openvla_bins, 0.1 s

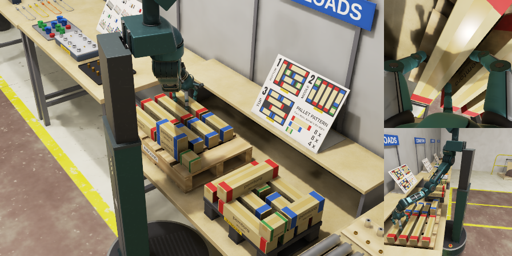R -33 -139 2626, 1 83 56, -81 33 -48, 98, tips 0 -57 152, 49 29 153, -50 29 153. Base. Camera 1520, -1 -83 -56

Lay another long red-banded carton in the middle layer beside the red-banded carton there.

128 128 128 128 128 128 159 128 133 128 124 125 128 131 125 128 128 128 128
